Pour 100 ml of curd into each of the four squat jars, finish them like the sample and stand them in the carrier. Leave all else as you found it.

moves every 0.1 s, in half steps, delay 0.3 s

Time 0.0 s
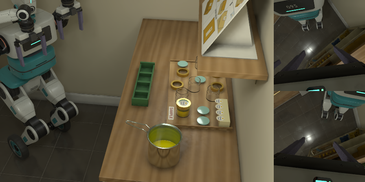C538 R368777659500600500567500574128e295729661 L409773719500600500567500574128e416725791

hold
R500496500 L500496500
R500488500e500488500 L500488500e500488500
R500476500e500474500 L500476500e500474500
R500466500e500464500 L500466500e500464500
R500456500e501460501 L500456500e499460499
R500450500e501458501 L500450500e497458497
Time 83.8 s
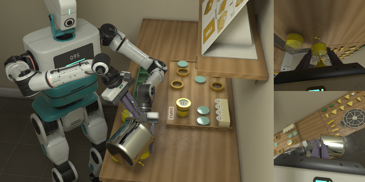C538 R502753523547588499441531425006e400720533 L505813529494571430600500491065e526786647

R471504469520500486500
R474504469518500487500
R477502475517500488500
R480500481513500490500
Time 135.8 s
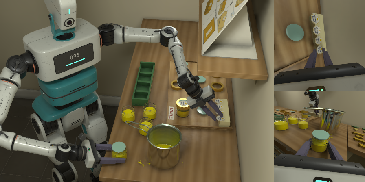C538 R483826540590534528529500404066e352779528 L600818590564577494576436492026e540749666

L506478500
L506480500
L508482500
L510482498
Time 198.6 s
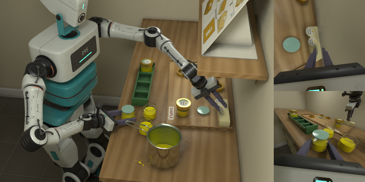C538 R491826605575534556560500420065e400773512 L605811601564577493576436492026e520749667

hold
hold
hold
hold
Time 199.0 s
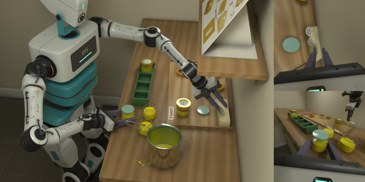C538 R491826605575534556560500420065e400773512 L605811601564577493576436492026e520749667

hold
hold
hold
L494482500e503484508
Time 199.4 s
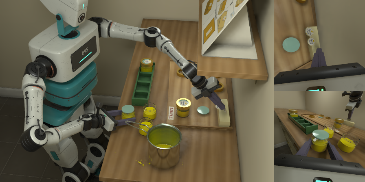C538 R491826605575534556560500420065e400773512 L605811601564577493576436492000e520749667

L484466502500502500500e505472521
L462468502499514499500e514468555
L439482500500528500500
L426486501499534501500
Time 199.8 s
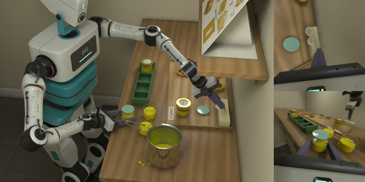C538 R492826605575534556560500420065e400773512 L603807601564576493576435491000e521746669

L421488499497536500500
L418490499499538499500
L418490499500538500500
L421490499499538501500
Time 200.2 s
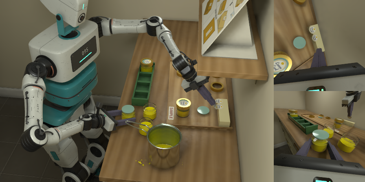C538 R492826605575534556560500420065e400773512 L586803601561575475570434472000e524741687

L419490497499538501500e494490558
L418490499500538500500e492490551
L417492500500538500500e491494550
L418494501497538500500e489498545
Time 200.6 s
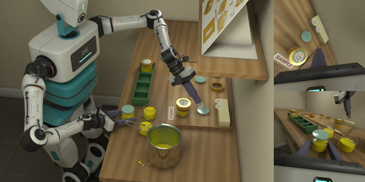C538 R491826605575534556560500420065e400773512 L568801600551575458559434454000e523740701

L418496501497538500500
L418498501499538501500
L419500500500536500500
L418502501499536499500
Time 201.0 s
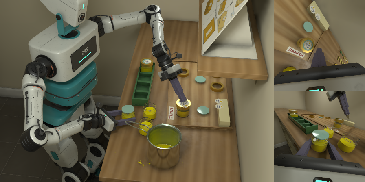C538 R491826605575534556560500420065e400773512 L550800601537574444543433440000e521739712

L417504503499538501500
L417504503499538501500
L417504503499536499500
L415504504499536499500e493498516
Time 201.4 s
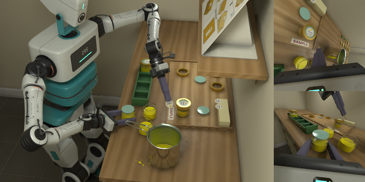C538 R491826605575534556560500420065e400773512 L534800601523574436526432431000e518740719

L415504504499538501500e495496511
L417504506499538501500e496502507
L417504506500536500500e499500504
L417504506500536500500
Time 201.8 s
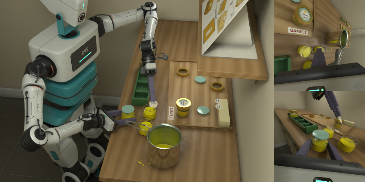C538 R491826605575534556560500420065e400772512 L515801602505573431506431428000e517740723

L418504504499536499500
L431510505499532499500
L448520505499524501500
L472526503499512501500
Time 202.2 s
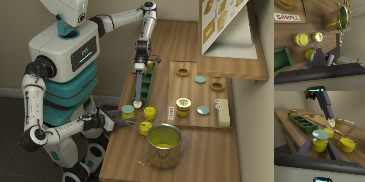C538 R491826605575534556560500420065e400773512 L494802603484572433483431430000e517741723

L492528503500504500521
L500516500
hold
hold
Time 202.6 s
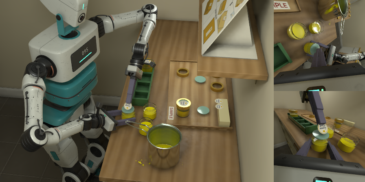C538 R491826605575534556560500420065e400773512 L489807604478572434477430432000e518744721

hold
hold
L500502500
L500502500507500498500
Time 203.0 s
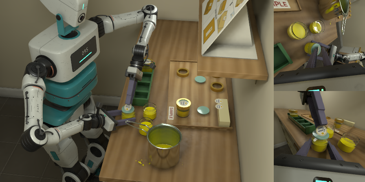C538 R491826605575534556560500420065e400773512 L489807604479572434477430432021e518744721

L500502500514500497500
L501504499524500493500
L500506500530500490500e516456432
L500506500532500490500
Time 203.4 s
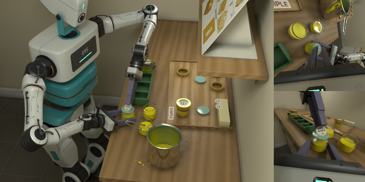C538 R491826605575534556560500420065e400773512 L489808604480577440476436427021e519743718

L500506503534500488500
L501508504534500488500
L503508503532500490500
L501508504532500490500
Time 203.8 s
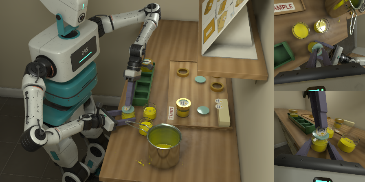C538 R492826605575534556560500420065e400773512 L489809604486590458472456415021e522734703

L500506503531500488500
L500506503525500491500
L500504503517500494500
L501502501508500497500
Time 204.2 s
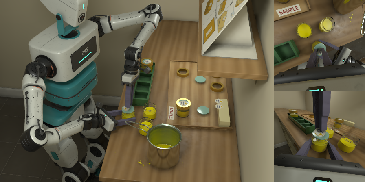C538 R492826605575534556560500420065e400773512 L490811605495599484469483406021e521727685

hold
hold
hold
hold
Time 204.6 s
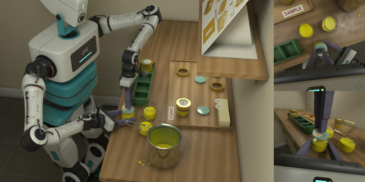C538 R492826605575534556560500420065e400773512 L490811605497599490469489406021e520726680

hold
hold
L504500499e499494501
L511500497
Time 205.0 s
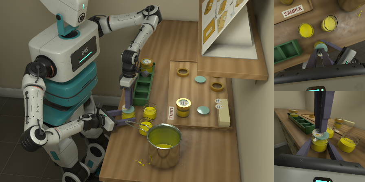C538 R492826605575534556560500420065e400773512 L490811605497599489469489406021e520726680

L514500494
L513502496
L508502497507500498500
L504504501515500495500
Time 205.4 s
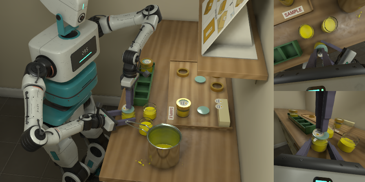C538 R491826605575534556560500420065e400773512 L492811605497599490469489406021e520725680

L500506503520500494500
L500506503521500493500
L501510504517500494500
L501512504510500496500
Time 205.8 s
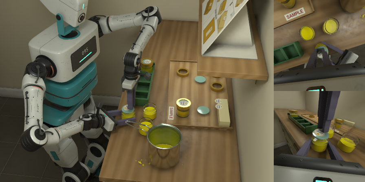C538 R491826605575534556560500420065e400773512 L493812605499600499469499405021e518725673

L501510504506500497500
hold
hold
hold
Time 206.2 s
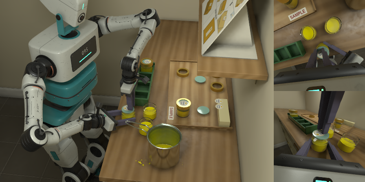C538 R491826605575534556560500420065e400773512 L493813605503600508469508405021e517724667

hold
L501492504
L507476510501498499540e497482511
L526466533500486500540e504474542
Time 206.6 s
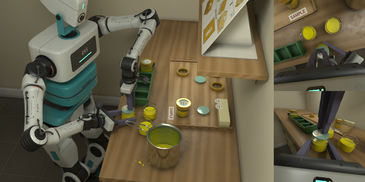C538 R491826605575534556560500420065e400773512 L493813605503600508469508405021e517724667

L546470561500474500540
L559484577499468499540
L562496580499466499540
L564500581497464500525e503502598
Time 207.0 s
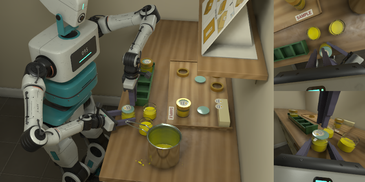C538 R491826605575534556560500420065e400772512 L499807612502600508479508403040e518721677

L564502581499464499500e497502595
L564502581499466499500e493510591
L564504581499466499500e489514586
L564508581499466499500e484518582
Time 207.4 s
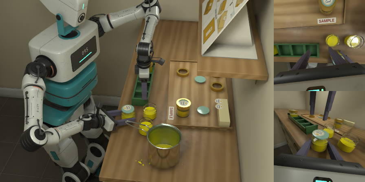C538 R491826605575534556560500420065e400773512 L514806633501600506509506401086e519721699

L564510581499464499500e482520574
L564510581499464499500e479522568
L565510579500466497500e477522564
L562510580501466499500e478522554
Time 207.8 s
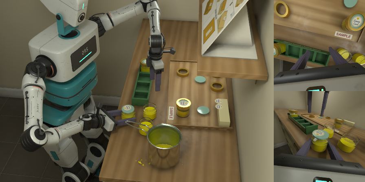C538 R491826605575534556560500420065e400772512 L527808648500600504532504406086e516725718

L564510581499466499500e477522550
L564510581499466499500e477518544
L565510579499466499500
L565510579499464499500
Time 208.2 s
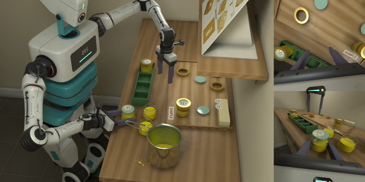C538 R491826605575534556560500420065e400772512 L543811669499600502559502419086e510731732

L564510581500464497500
L564510578500466497500
L559510574499468499500
L546508559499476499500
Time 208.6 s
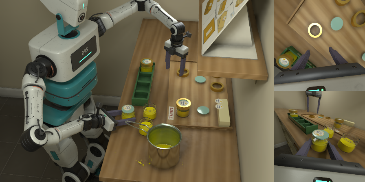C538 R491826605575534556560500420065e400772512 L555812684499600501577501436086e506735739

L532504539500484497500
L516502518501492499500
L504500504
hold
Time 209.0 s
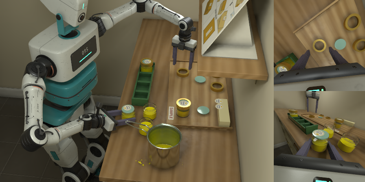C538 R491826605575534556560500420065e400773512 L566814698500600500588500452086e505737741

hold
hold
hold
hold
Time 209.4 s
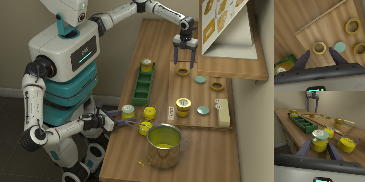C538 R491826605575534556560500420065e400773512 L566814698500600500588500453086e505737741

L488498486500496500460
L474496469500490500460
L458496448500486500460
L445494433500482500500
